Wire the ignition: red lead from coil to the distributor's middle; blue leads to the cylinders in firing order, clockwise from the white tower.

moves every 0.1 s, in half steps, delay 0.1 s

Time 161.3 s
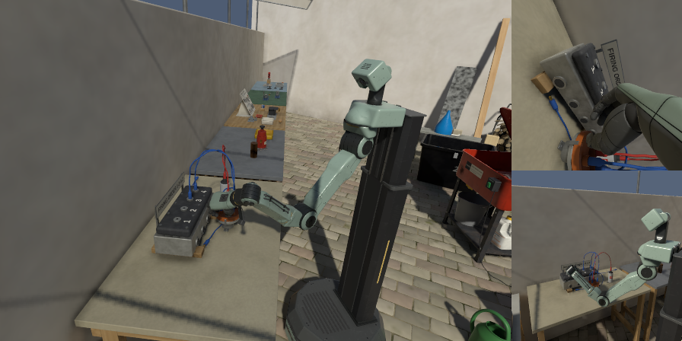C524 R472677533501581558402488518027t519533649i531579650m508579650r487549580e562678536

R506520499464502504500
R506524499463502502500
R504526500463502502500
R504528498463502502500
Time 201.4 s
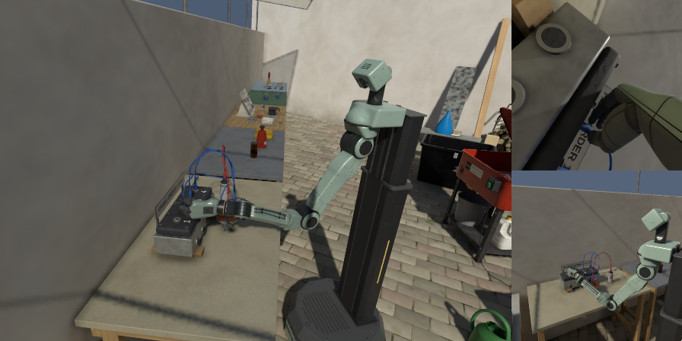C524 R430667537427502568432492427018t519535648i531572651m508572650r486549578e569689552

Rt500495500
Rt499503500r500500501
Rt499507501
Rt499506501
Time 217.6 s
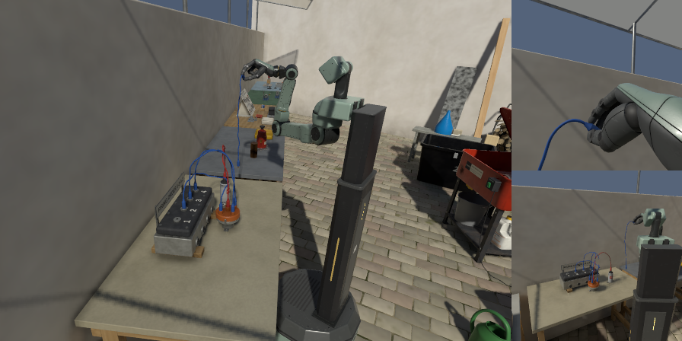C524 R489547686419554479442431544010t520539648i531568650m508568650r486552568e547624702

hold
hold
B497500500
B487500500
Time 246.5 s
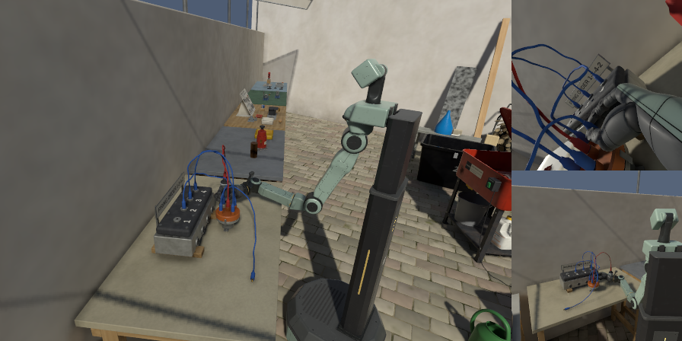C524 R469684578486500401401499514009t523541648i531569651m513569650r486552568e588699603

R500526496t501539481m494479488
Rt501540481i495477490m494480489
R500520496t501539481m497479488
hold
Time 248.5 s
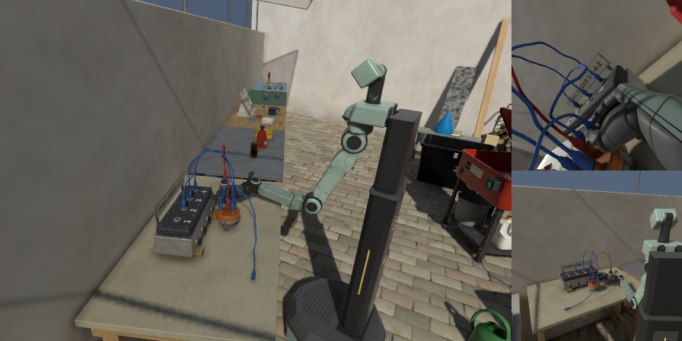C524 R469684578486500401401500514018t526537648i526575651m507574649r486551568e588698603

Rt495499501i503500500r500499507
Rt497501501i502499500r500500505
R500496500501500502500r500500503
R499488498502500508500
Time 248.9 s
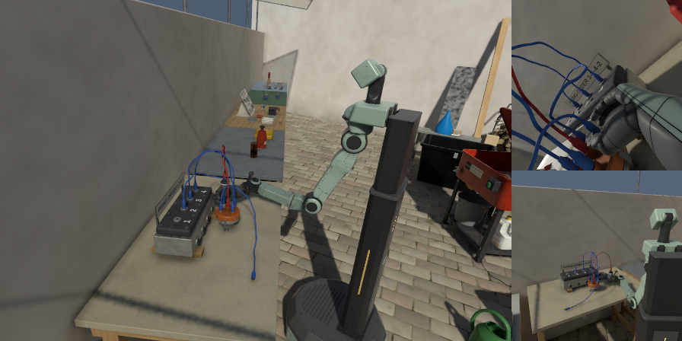C524 R469684578486500401401500514025t520534649i530578650m508578650r486549578e588698603

R497482495501500515500t500501500r500500501
R497478493
R497478493500500504500
R498486496
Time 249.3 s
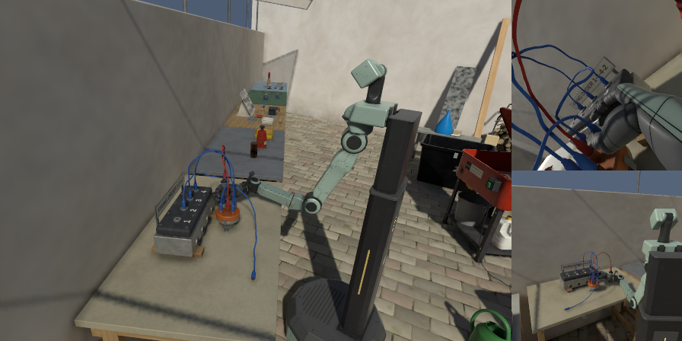C524 R468681577486500401401493514024t520535649i530577650m508578650r486549579e587698603

hold
hold
Rt500504500i500497500m500497500
R500500500t500506500i500495500m500496500
Rt500501500m500496500
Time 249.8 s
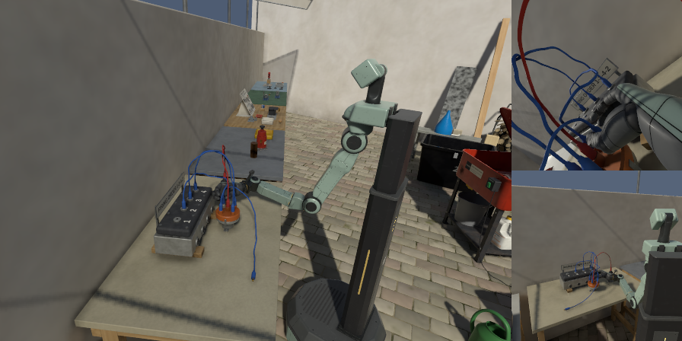C524 R468679576486500401401492514021t520536649i530576650m508576650r486549580e586698603

Ri500495500m500496500
Ri500495500m500496500
Ri500495500m500496500
Ri500495500m500496500
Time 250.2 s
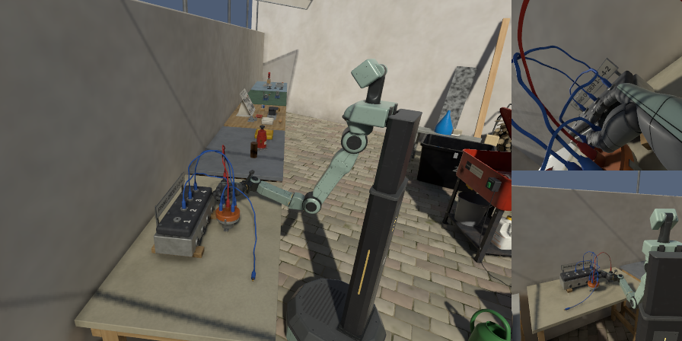C524 R468679576486500401401492514016t520536649i530570650m508572650r486549580e586698603

Ri500495500m500496500
Ri500494500m500495500
Rm500495500
Rt500506499i500499499m500500499
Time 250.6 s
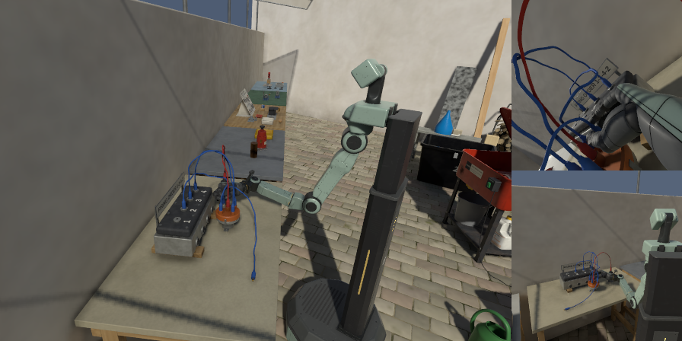C524 R468679576486500401401492514011t520536649i531564650m508567650r486549580e586698603

Rt500512497i499497498m500497498r500500497
Rt501516496i499495498m500495497
Rt500512497i499495499m500495498r500500496
Ri499496499r500500497
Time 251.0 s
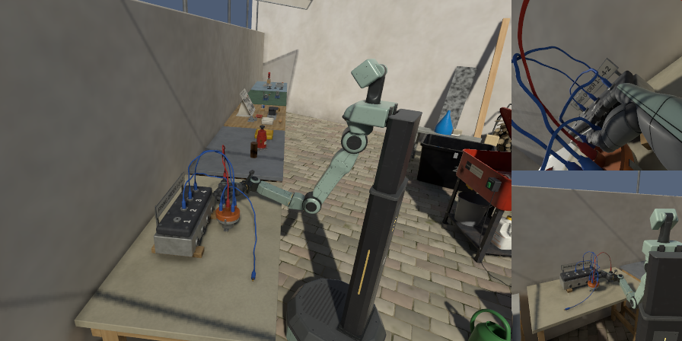C524 R468679576486500401401492514007t520538649i530562650m508567650r486549577e586698603

Rr500500497
Rr500500497
Rr500501497
hold
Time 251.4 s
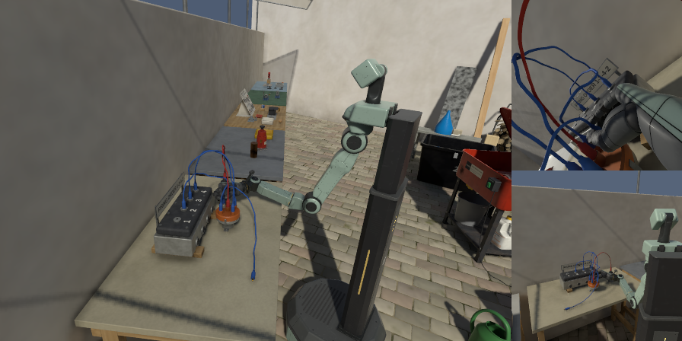C524 R468679576486500401401492514007t520538649i530562650m508567650r486549573e586698603

R500502500t501520494i498492497m499491496r500501497
R501508502t503531488i497487494m499486493r500501498
R501514502t504537484i496483492m498483491r500501498
R501524502t504541482i496481491m498480490r500501498
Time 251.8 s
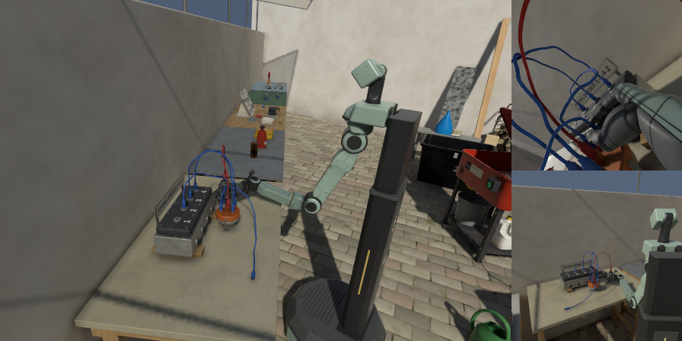C524 R468679576486500401401492514005t521540648i530561650m508567650r486550570e587698603

R501526502t504544478i495479490m499478488
R499524503t505547474i496476487m500476486
R498520501t504547475i497473487m498474486
Ri494474487
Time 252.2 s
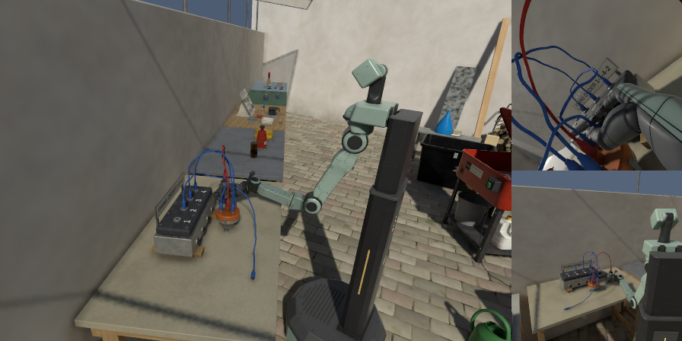C524 R469680576486499401401491514003t524543648i530563650m508567650r486551568e587698603

R499518503
Rt503548474i493473487m497474485r500501499
hold
R499520503
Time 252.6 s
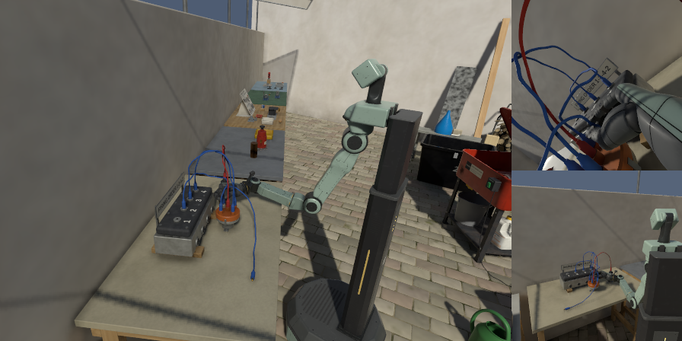C524 R469680576486499401401491514003t524542648i532562650m509567650r486552567e587698603

R500522500
R499528498
R498534496
R499536494
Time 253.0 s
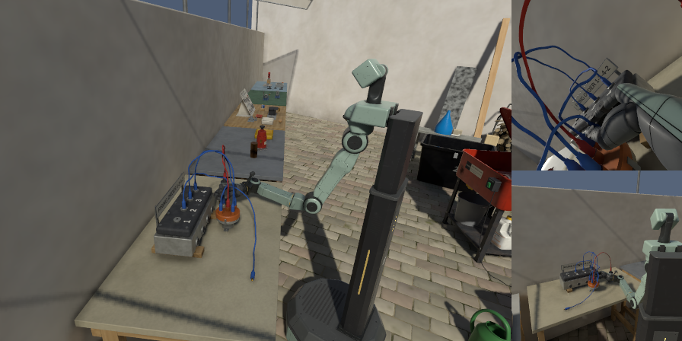C524 R469680576486499401401490514003t525543648i532563651m510567651r486552567e587698603

R501534493
R503532496m496472484
R503530501
R503526507
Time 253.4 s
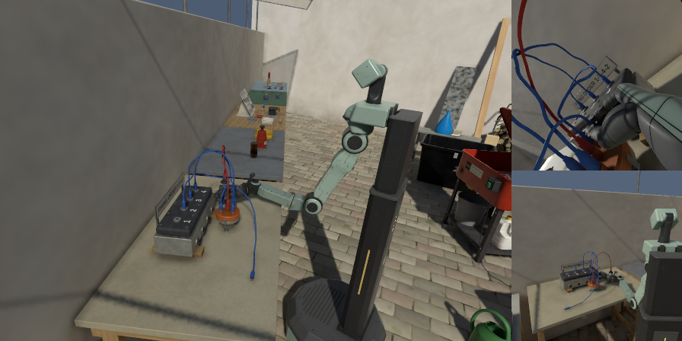C524 R469681575486499401401490514002t526545648i532564651m509567651r486552567e587698602

R503526512
R501526511
R498526510
R497526508
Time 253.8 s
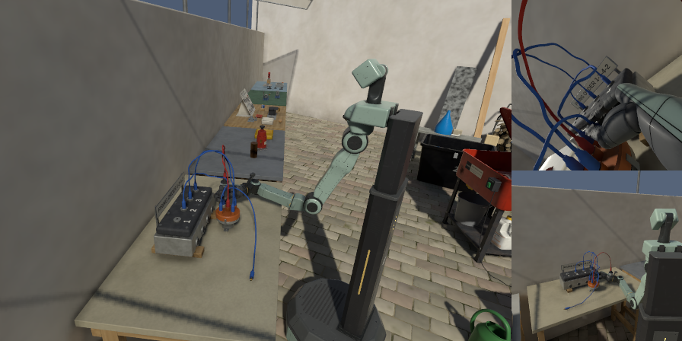C524 R469681575487499401401490513002t526545648i532564651m508568651r486552567e587698602

R496528506
R496526506
R498522505
hold
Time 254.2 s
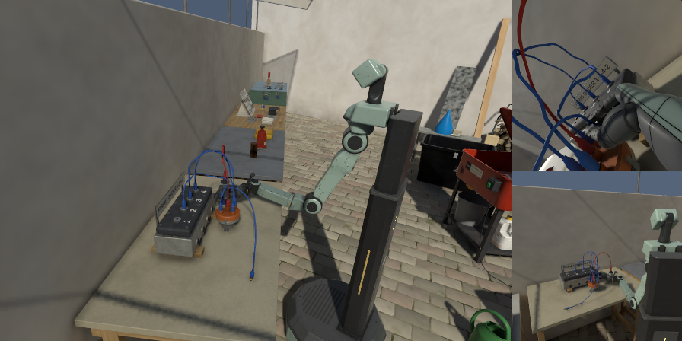C524 R469681575486499401401490514001t526545648i532564651m508567651r486552567e587698602

hold
R498516505t500541479i492474488m498475486
R498508505t498535484i493477490m498478488
R498502505t497528488i494481492m499482490r500500499
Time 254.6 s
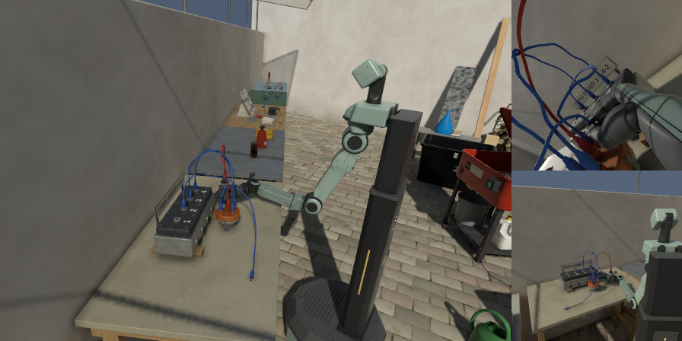C524 R469681575486499401401491514001t526545648i532564651m508567651r486552567e587698602

R500496504t496522492i496484494m499485493
R500494504t496520493i497486495m497487494
Rt496519494i497487495r500500501
Rt497518494i496490496m498489494
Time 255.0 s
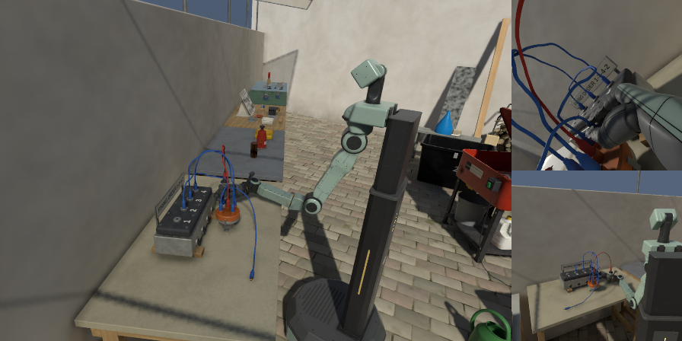C524 R468681575486500401401492514002t524542649i532561651m508566651r486552566e587698602

Rt498517495m500489495
Rt498516495i497491497m500490495
hold
Ri498492497
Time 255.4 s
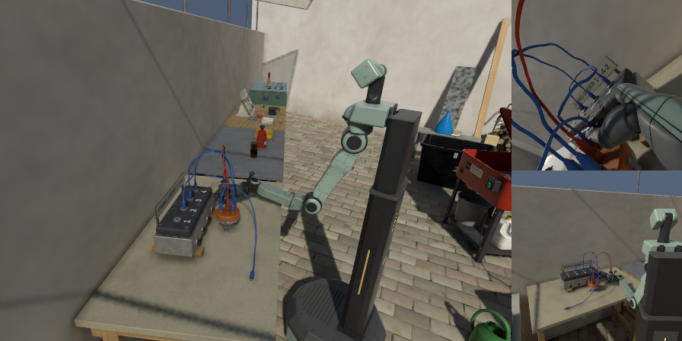C524 R468681575486500401401492514003t523542649i531561651m508566651r486552567e587698602

R502500504t497514496i498493497m499492496r500499501
Rt497506498i500502500m500500498r500498505
Rt496496499i501513501m500509498r500497509
Rt496492500i500516500m500512499r500500508
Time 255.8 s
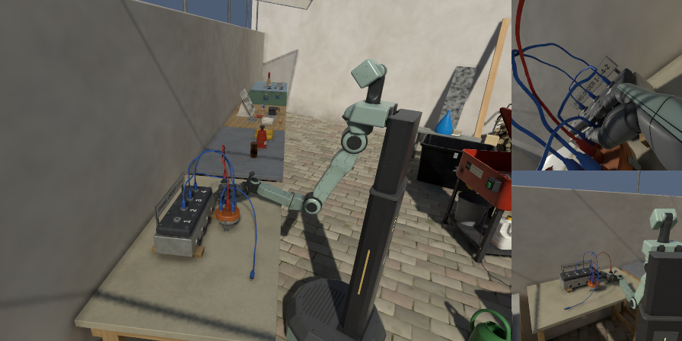C524 R469681575486500401401492513005t523542649i532563651m508567651r486550570e587698602

Rt496491500i499519500m500512500r500499507
Ri499508499m500506500
Rt500498500
Rm500499500
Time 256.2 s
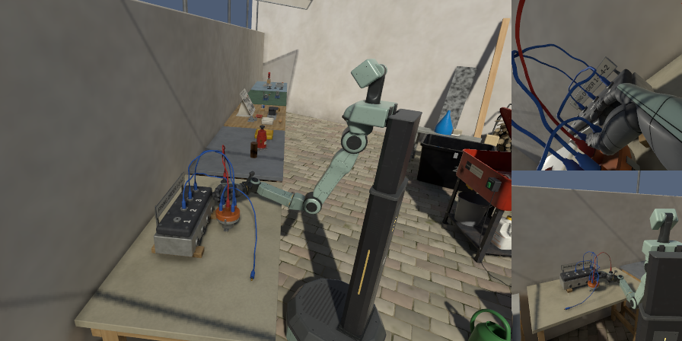C524 R468681576486500401401492514028t519533649i531580650m508579650r486549579e587698602

Rt500501500i500499500
hold
R503498512
R505494535
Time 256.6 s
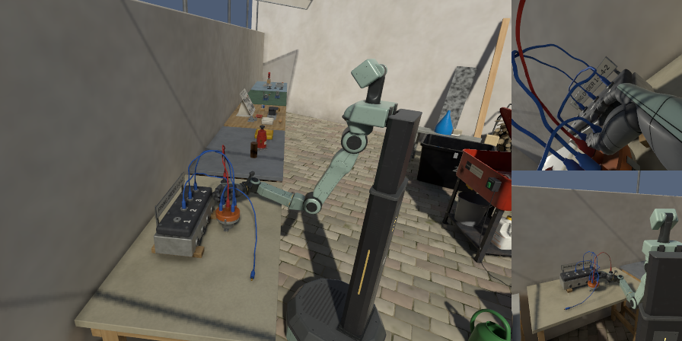C524 R469681576486500401401492514026t519533649i531579650m508579650r486549579e587698602

R511478552
R523456558
R545448543
R577464508
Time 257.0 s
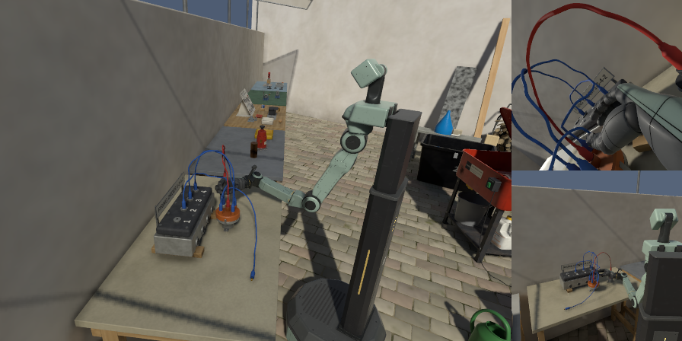C524 R472674587486500401401492514026t519534649i531579650m508579650r486549579e587698606

R597486476506502499500
R604496462516502497500
R602498454524500495500
R596500446531500494500
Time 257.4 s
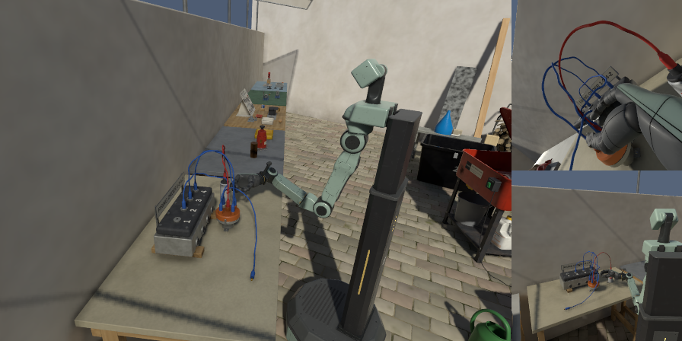C524 R493671583484509402401493515026t519534649i531579650m508579650r486549579e602703601

R585500436535500495500
R573498424539500493500
R556494416538500491500
R538492416534500493500
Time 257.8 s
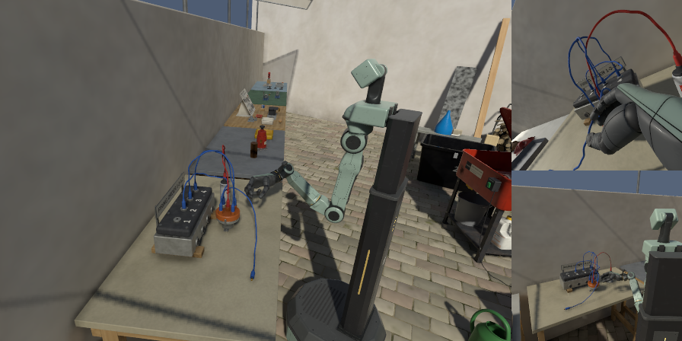C524 R511672568483536408401493515026t519534649i531579650m508579650r486549579e616705594

R524492420532498494500
R514492427531498494500
R507490430531500494500
R505492431529500495500
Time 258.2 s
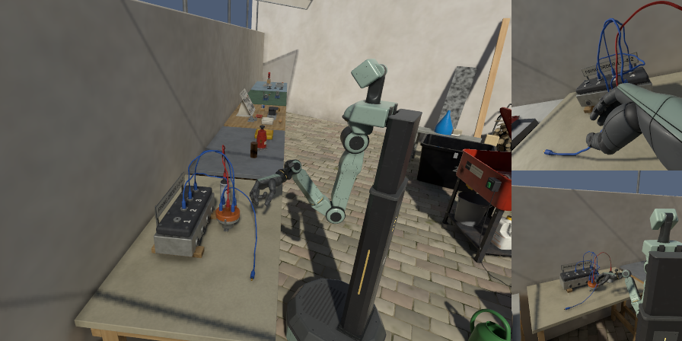C524 R516671552486558420401495514026t519534649i531579650m508579650r486549579e615705592

R503492430528500494500
R501494431528500494500
R498496430529500495500
R495502429531500494500
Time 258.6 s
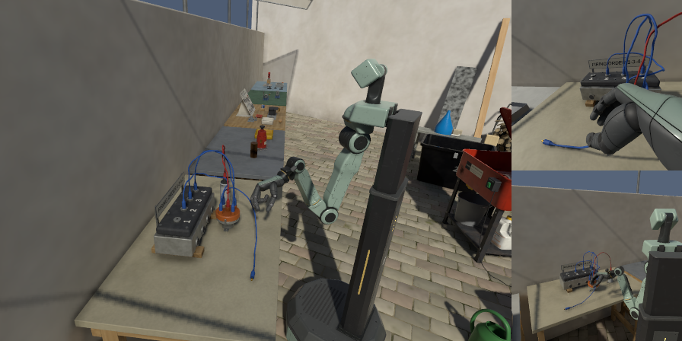C524 R516670537488574434401496514026t519534649i531579650m508579650r486549579e603703587

R493506424532500494500
R489510419532498494500
R484518415534498493500
R479526413537500494500
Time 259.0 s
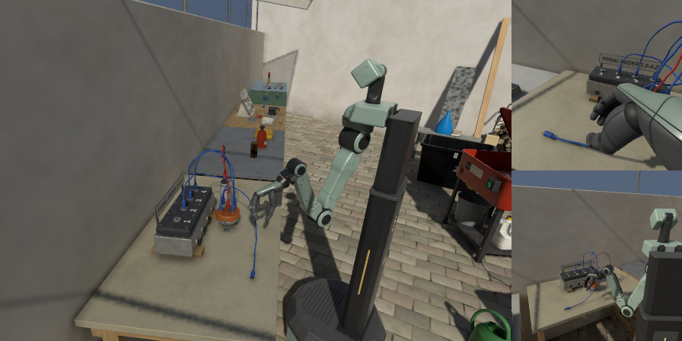C524 R515673521492589454401497512026t519534649i531579650m508579650r486549579e590699573

R474534413537500494500
R468542413537500494500
R465548417535500495500
R463552422529500495500
